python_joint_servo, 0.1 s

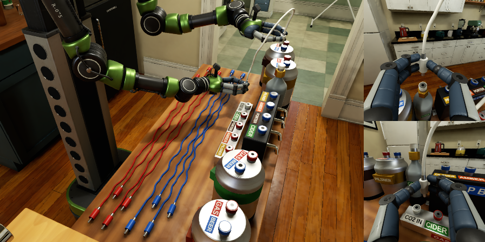R joints -34 8 63 118 -28 -36, 605 145 168, 95 32 -2, 32 -94 9, 11, tips 0 -15 142, 12 13 146, -12 13 146. L joints 17 8 96 79 -74 15, 692 222 345, 97 -25 -7, -26 -96 -9, 10, tips 0 12 142, 12 -16 146, -12 -15 147. Torso joints 746. Base. Camera 760 -804 747, -31 71 -63, 92 40 0
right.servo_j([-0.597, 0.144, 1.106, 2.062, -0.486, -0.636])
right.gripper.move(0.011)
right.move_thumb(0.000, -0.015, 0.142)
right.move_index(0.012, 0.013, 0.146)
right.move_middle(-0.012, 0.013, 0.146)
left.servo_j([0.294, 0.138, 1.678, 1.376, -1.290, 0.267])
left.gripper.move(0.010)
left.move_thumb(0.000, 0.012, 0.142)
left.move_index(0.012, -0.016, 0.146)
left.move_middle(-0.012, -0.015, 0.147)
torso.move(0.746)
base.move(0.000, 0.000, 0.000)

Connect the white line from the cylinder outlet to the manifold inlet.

right.servo_j([-0.663, 0.250, 0.971, 2.341, -0.449, -0.868])
right.gripper.move(0.000)
right.move_thumb(0.000, 0.003, 0.135)
right.move_index(0.012, -0.003, 0.139)
right.move_middle(-0.012, -0.003, 0.139)
left.servo_j([0.261, 0.172, 1.618, 1.463, -1.186, 0.224])
left.gripper.move(0.000)
left.move_thumb(0.000, -0.010, 0.130)
left.move_index(0.012, 0.006, 0.137)
left.move_middle(-0.012, 0.006, 0.138)
